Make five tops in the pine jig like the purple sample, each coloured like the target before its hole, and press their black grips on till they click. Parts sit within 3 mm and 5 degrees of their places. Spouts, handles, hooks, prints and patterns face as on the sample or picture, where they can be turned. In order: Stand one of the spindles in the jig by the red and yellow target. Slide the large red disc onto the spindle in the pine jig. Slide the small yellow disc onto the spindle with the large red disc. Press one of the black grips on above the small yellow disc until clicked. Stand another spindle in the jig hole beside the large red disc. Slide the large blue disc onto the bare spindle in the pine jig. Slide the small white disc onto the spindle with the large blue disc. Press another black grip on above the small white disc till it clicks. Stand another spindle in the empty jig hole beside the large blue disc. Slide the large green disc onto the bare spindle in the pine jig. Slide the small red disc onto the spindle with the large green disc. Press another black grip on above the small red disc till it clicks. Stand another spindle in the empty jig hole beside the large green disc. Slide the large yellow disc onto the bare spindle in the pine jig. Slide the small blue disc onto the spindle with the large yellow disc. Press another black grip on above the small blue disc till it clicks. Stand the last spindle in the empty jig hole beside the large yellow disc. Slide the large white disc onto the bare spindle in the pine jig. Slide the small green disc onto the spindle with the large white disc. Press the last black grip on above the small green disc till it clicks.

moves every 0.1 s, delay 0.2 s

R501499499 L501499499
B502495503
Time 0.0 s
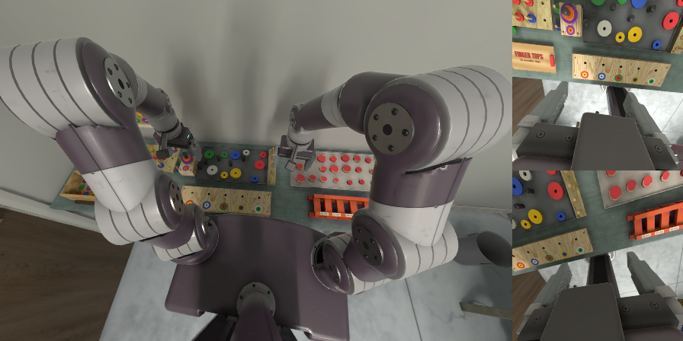C562 R530645331500600500599500484094e544538284 L438642341500600500599500485094e452537292

B508484510
R502500499 L502499499 B516470518
B520462522
B520462522
B516470517
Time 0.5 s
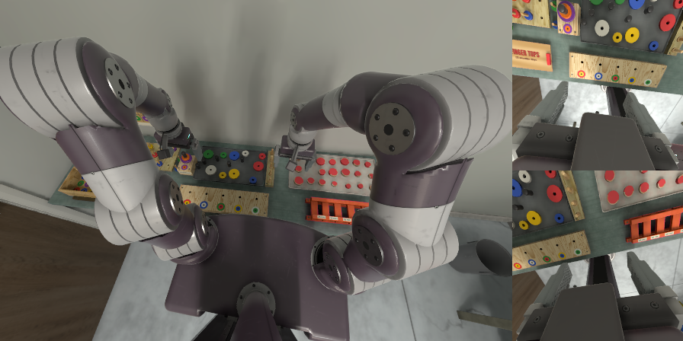C562 R532644331500600500599500484094e545538283 L439642341500600501599500485094e454536293

B508484509
hold
R490497496
hold
hold
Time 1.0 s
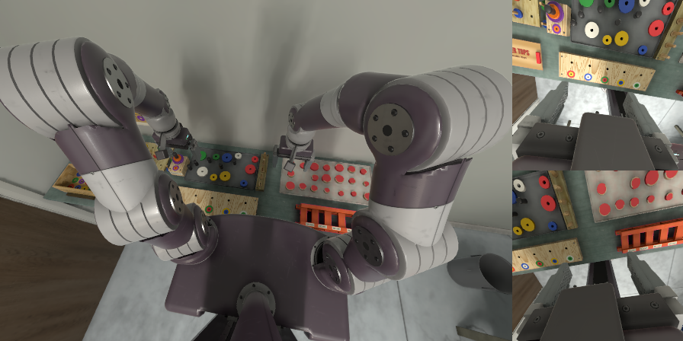C562 R529645331500600500599500484094e543538283 L437642340500600500599500486094e451536291

hold
hold
hold
hold
R500499498 L506504498500500500460
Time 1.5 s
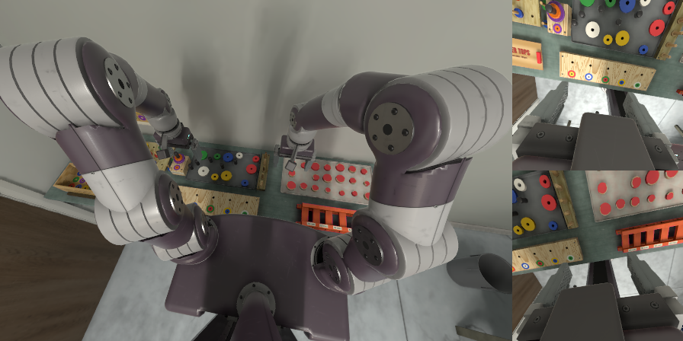C562 R530645331500600500599500484094e543538283 L438642340500600500599500485094e452536292

R503499498 L517510500500500500460
R506500498 L529519501500500500460
R508500499 L536527501500500500473
R509500498 L540532501
R508499498 L541535502
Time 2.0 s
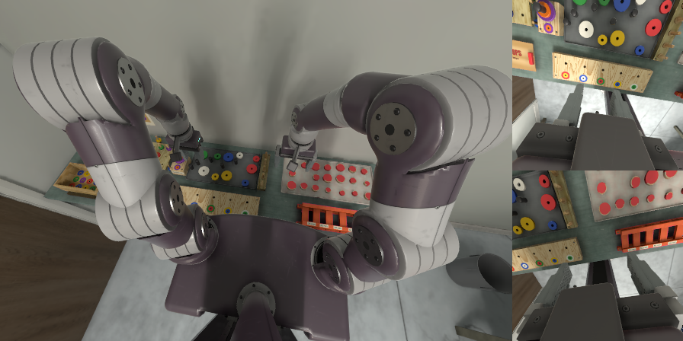C562 R532645331500600500599500484094e545538283 L446648341499600500599500486033e454538295

R508499498 L542536502
R508499498 L542536502
R508500497 L542536502
R508500497 L542537502
R508499498 L542537502
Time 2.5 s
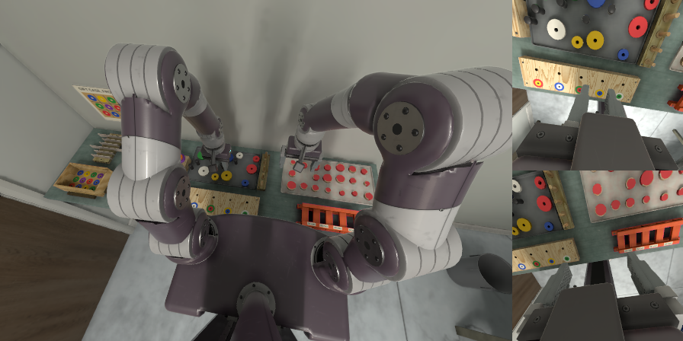C562 R536645330500600500599500484094e546537282 L468667343499600500599501485029e463547310

R508499498 L542536501
R508499497 L542536502
R508499497 L542536502
R507499497 L540534502
R506500498 L536530502
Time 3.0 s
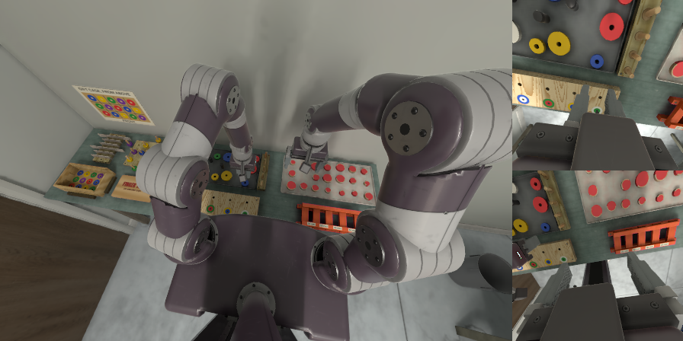C562 R540645330500600500599500484094e548537281 L492689345499600500599501485029e484566324

R505500498 L529523502
R503499498 L521516501
L511507500
L504501500
hold
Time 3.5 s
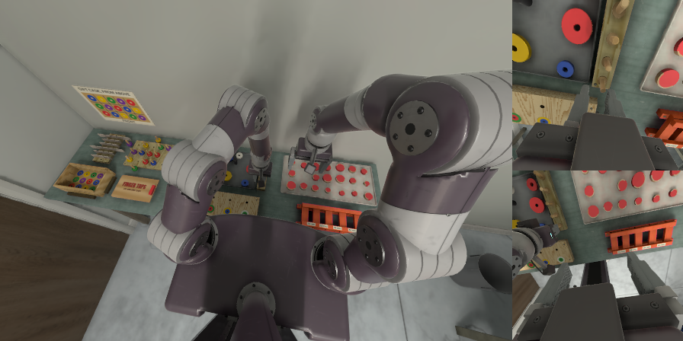C562 R542645329500600500599500484094e548537281 L506700346500600500599500486029e494577326

hold
hold
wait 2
R500499498 L499499498
hold
hold
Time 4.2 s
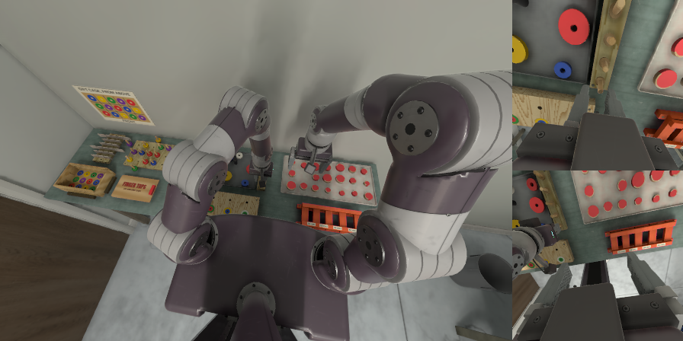C562 R542645329500600500599500484094e548537281 L506700346500600500599500485029e494577326

hold
L503504499
L505509499
L503512499
L501513499
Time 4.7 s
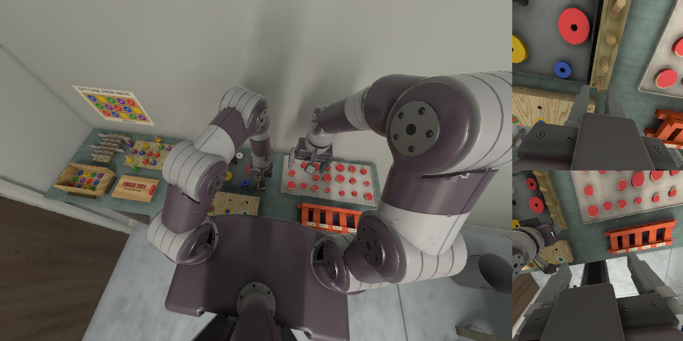C562 R543645329500600500599500484094e549537281 L507702345500600500599500485029e495579326

R499499499 L500513499
L499512499
L499508500
L500505500
L500502499
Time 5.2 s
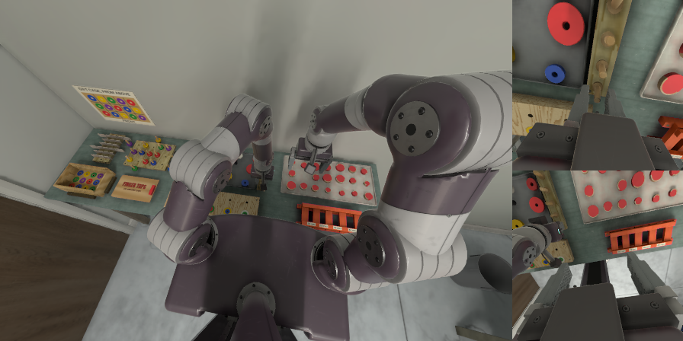C562 R543645329500600500599500484094e549537281 L507708345500600500599500485029e496584328

hold
hold
hold
L499499499500500500471
hold
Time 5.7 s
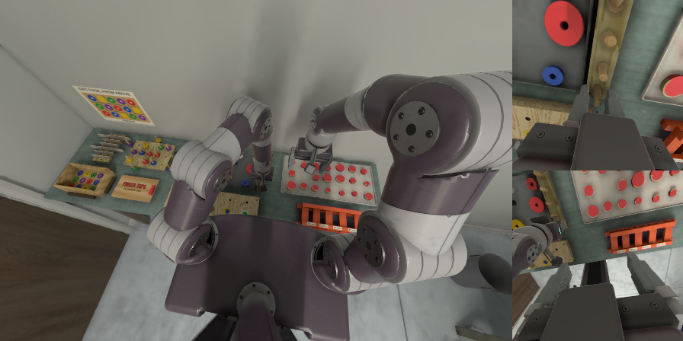C562 R543645329500600500599500484094e549537281 L507710346500600500599500485029e496585328

hold
hold
L500494500
L500485500
L491477499
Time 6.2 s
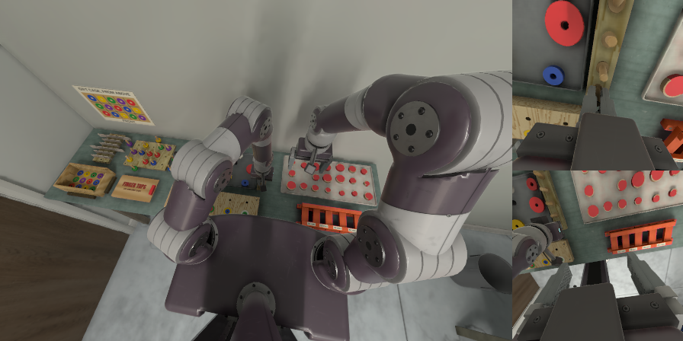C562 R543645329500600500599500484094e549537281 L507710345500600500599500485009e496585328

L475475496
L460479495500501500500
L450487494500504501500
L444493494500508501500
L443497494500510501500
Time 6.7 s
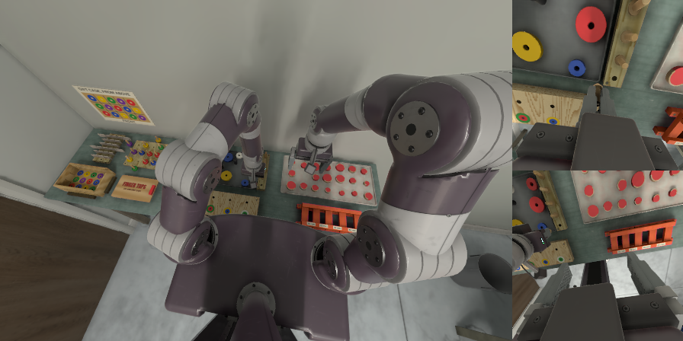C562 R543645329500600500599500484094e549537281 L492699344501600501599500483009e485574328

L443498494500511500500
Re500499500 L444498494499512500500e454499499
Re500499501 L443499495499512500500e451501488
L443499495500512500500e452502485
Re500501499 L443500494500512500500e453502489
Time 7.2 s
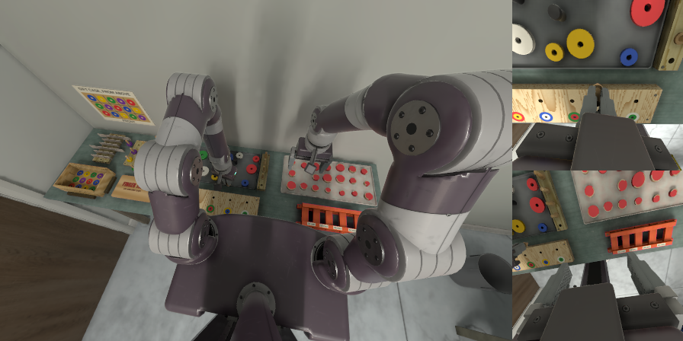C562 R543645329500600500599500484094e549536281 L462698341500600500593500464009e462572329

L444500495500512500500e454502492
L444501496500512500500e454503492
Re500499501 L443502495500512500500e456505489
L444502494500512500500
L448501494500512501500
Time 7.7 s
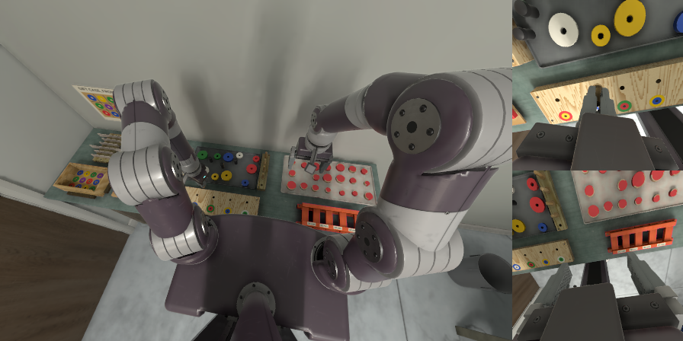C562 R543644329500600500599500484094e549536281 L436698339501600500584499446009e442572326

L456501495500511501500
L467501496500509501500
L480501498500506501500
L491500498
hold
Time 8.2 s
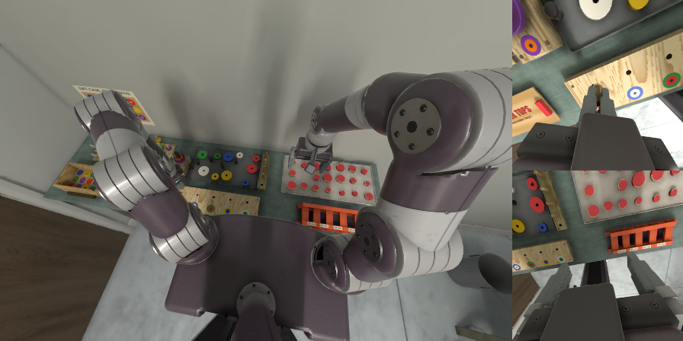C562 R543644329500600500599500484094e549536281 L413699336501600500573499432009e425575320

hold
hold
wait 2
L502499499
hold
hold
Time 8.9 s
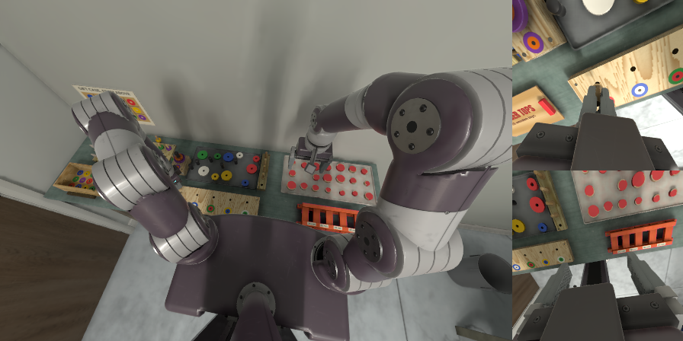C562 R543644329500600500599500484094e549536281 L412699336500600500572500431009e424575319

hold
L498503496
L495507493
L496508494
L499506497
L500505499
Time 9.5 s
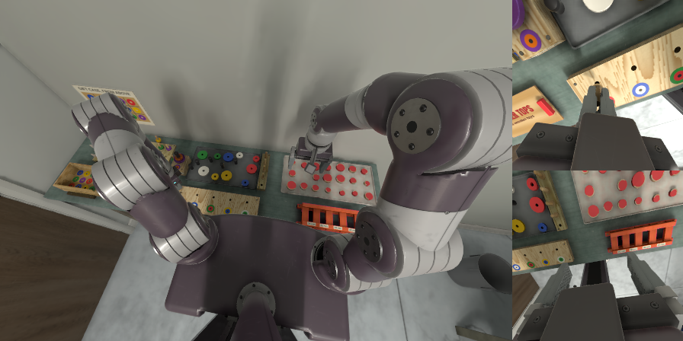C562 R543644329500600500599500484094e549536281 L411701335500600500572500431009e422577319

L501506499
L501509499
L501511499
L501509499
L501506499
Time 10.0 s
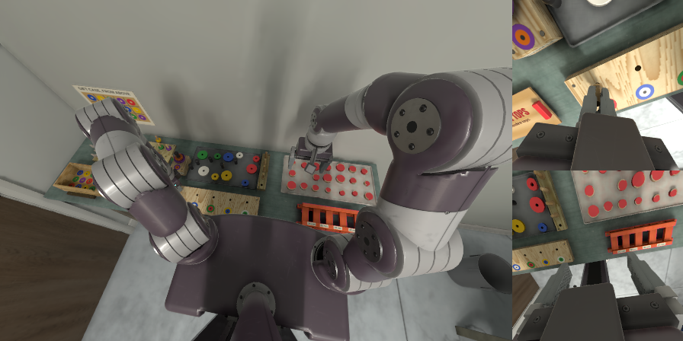C562 R543644329500600500599500484094e549536281 L410705335500600500572499431009e421580320

hold
hold
hold
hold
L501500499500500500515
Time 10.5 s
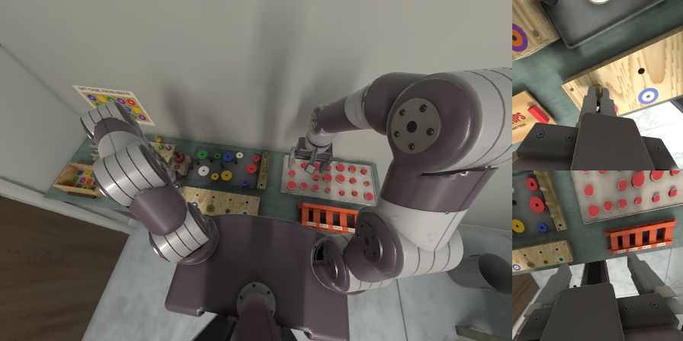C562 R543644329500600500599500484094e549536281 L410708335500600500572500431009e420583321

hold
hold
hold
L500493499
L500484499
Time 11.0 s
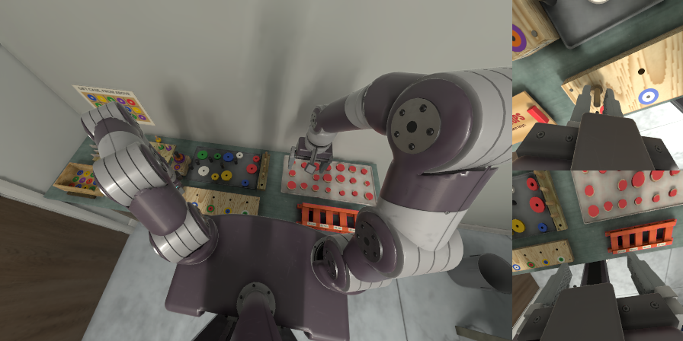C562 R543644329500600500599500484094e549536281 L410709335500600500572500430024e420583321

L506474501
L515466505
L528469510500502500500
L541479515500504500500
L550491519500507500540
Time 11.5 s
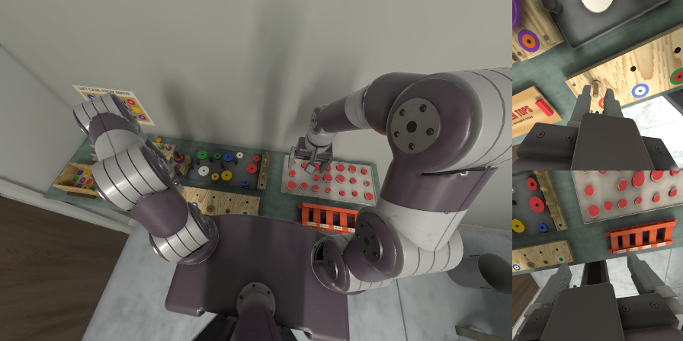C562 R543644329500600500599500484094e549536281 L413699336500600500572500431024e425575319

L553499520500509499540
L552504520500510499526
L552507520500511499500
L552509520500511499500
L552510520501511499500
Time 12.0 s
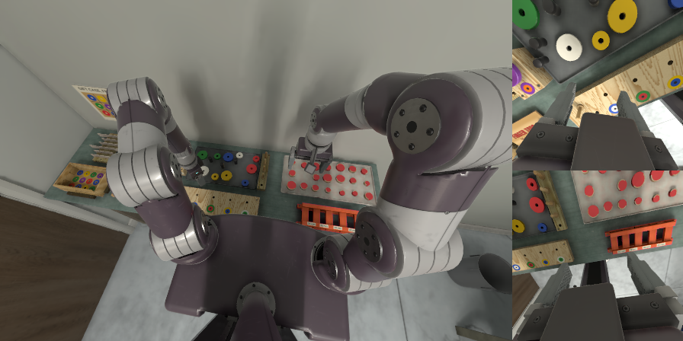C562 R543644329500600500599500484094e549536281 L440695347499600500561500421070e447572327

L553511520501511499500
L552512520501511499500
L552512520500511499500
L552512520500512499500
L550512520501512499500
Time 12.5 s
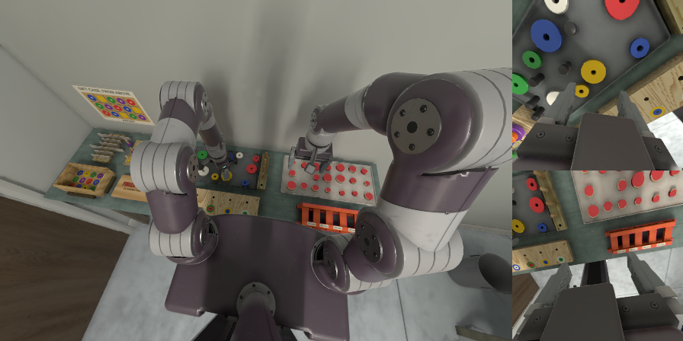C562 R543644329500600500599500484094e549536281 L467701358499600500544500410070e467579334

L547512518501511499500
L540509515501510499500
L530506511500508499500
L518504507500506499500
L508502503
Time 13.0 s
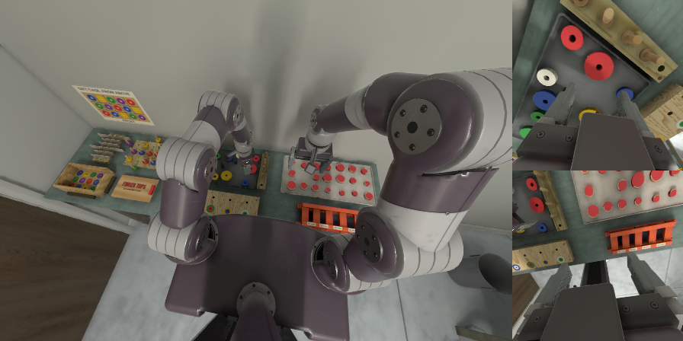C562 R542644329500600500599500484094e549536281 L489706367499600500527500404070e479587336

hold
hold
hold
hold
hold
L499499499
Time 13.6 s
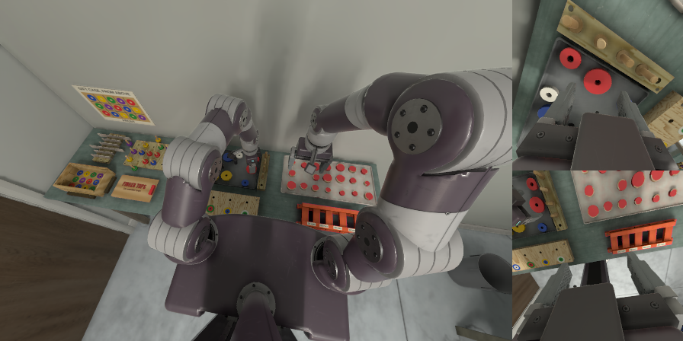C562 R543644329500600500599500484094e549536281 L494708369500600500522500403070e482590336

hold
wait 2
L500509500
L501518500
L501523500
L500522500
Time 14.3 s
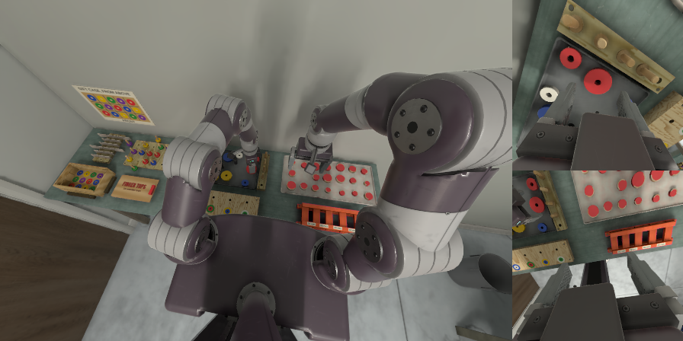C562 R543644329500600500599500484094e549536281 L493709370500600500522500403070e482591337

L500516499
L500508499
hold
L499500499
hold
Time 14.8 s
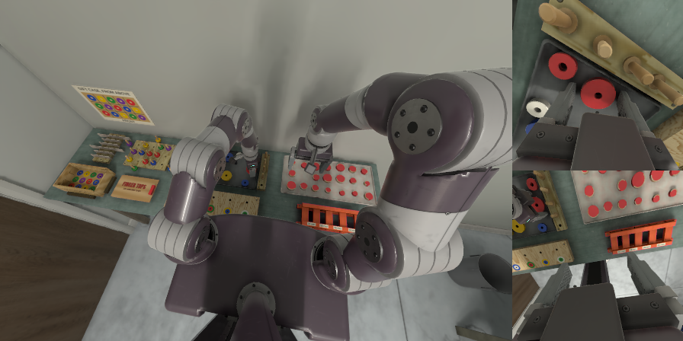C562 R543644329500600500599500484094e549536281 L494719369500600500522500403070e483600338

hold
L500499499500500500460
L500499499500500500460
L500499499500500500460
L500499499500500500490
L500498499500500500490
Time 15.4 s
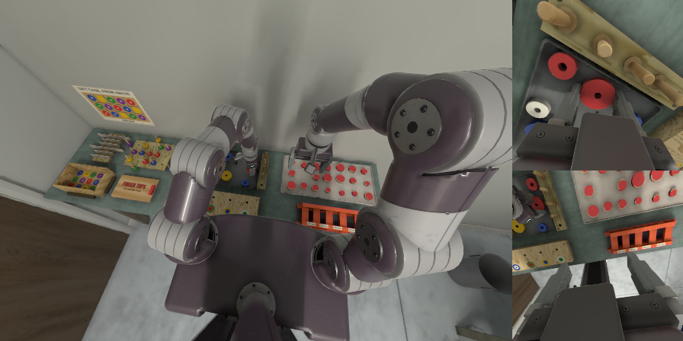C562 R543644329500600500599500484094e549536281 L494719369500600500522500402054e483600338

L498491499501500500490
L495482498501499500500
L484475494500496500500
L472474488499492500500
L462476485499488500500
L456481483499486501500
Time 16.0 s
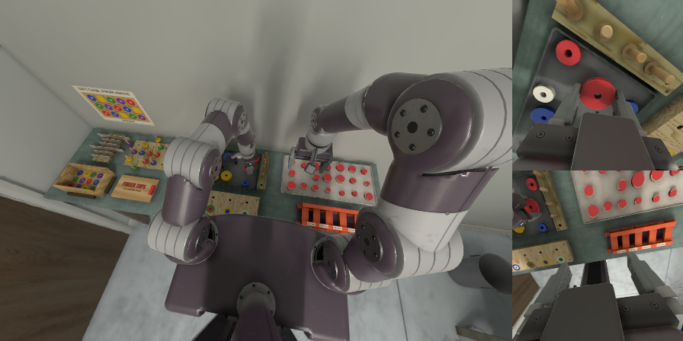C562 R542644329500600500599500484094e548536281 L489711368501600501526501403054e480593337

L453484483500484501500
L452487482500483501500
L451489481499484501500
L451491481499484501500
L452492481499484501500
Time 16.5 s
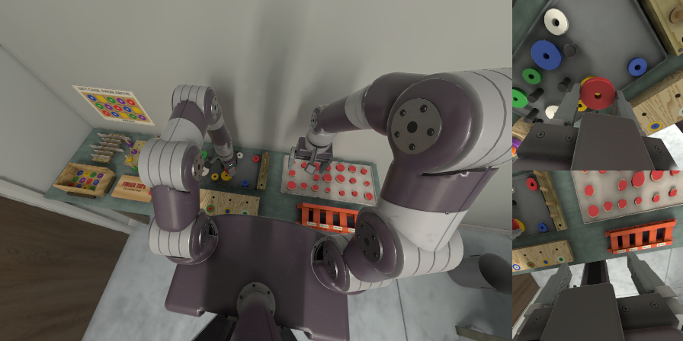C562 R543644329500600500599500484094e549536281 L466702359500600501551500414054e466581334

L452493482500484501500
L451494482500484501500
L451495482500483501500
L451495481500483500500
L451496482500484500500
